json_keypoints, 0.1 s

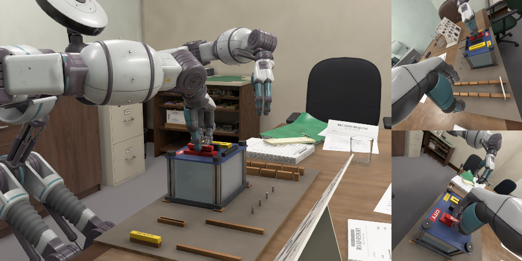R 658 -73 928, -2 10 -100, -2 100 10, 10, tips 22 43 154, 34 73 155, 9 73 155. L 709 306 970, 0 0 -100, -46 89 0, 62, tips 22 -17 153, 34 -99 155, 9 -99 155. Base. Camera 1177 -1154 1223, -43 88 -21, 90 44 -1
{"right": {"points": [660.5, -84.6, 1047.1, 658.2, -87.9, 926.2, 657.7, -58.3, 929.1], "thumb": [21.6, 42.9, 153.5], "index": [33.9, 73.3, 155.0], "middle": [9.5, 72.8, 154.6]}, "left": {"points": [708.7, 306.1, 1090.4, 689.9, 342.4, 970.4, 727.8, 270.1, 970.4], "thumb": [21.6, -17.1, 153.1], "index": [33.5, -99.1, 154.5], "middle": [9.0, -99.1, 154.8]}, "base": [0.0, 0.0, 0.000]}

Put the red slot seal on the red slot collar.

{"right": {"points": [658.6, -72.7, 1044.6, 657.3, -80.5, 924.4, 657.0, -60.5, 924.8], "thumb": [22.4, 51.2, 151.2], "index": [32.9, 68.5, 153.4], "middle": [9.1, 68.4, 152.7]}, "left": {"points": [708.5, 306.2, 1090.9, 689.9, 342.3, 970.9, 727.6, 270.2, 971.0], "thumb": [21.5, -17.3, 153.1], "index": [33.6, -98.9, 154.5]}, "base": [-0.1, 0.1, 0.000]}
